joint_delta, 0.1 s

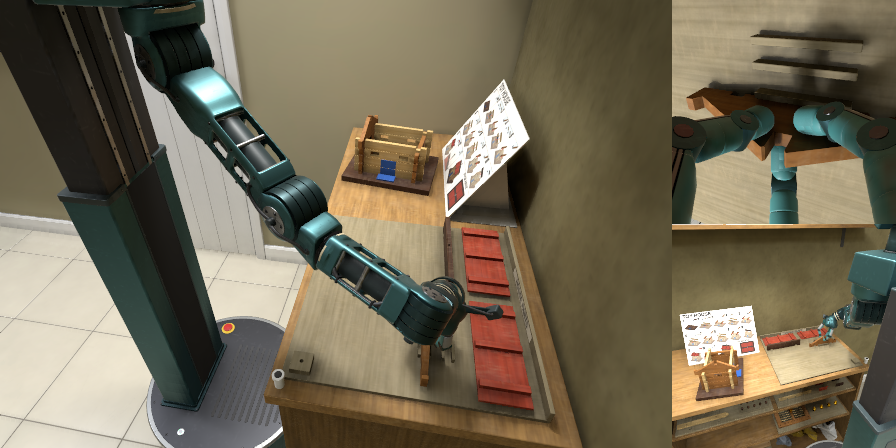R joints 33 51 34 57 -96 93, 576 -161 59, 1 35 -94, -51 -81 -30, 17, tips 0 -17 152, 14 8 152, -14 8 150. Torso joints 661. Base. Camera 481 -676 704, -13 77 -62, 99 17 0

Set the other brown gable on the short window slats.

R500491545504480532485t500502499i495497498m507497497 B500500500
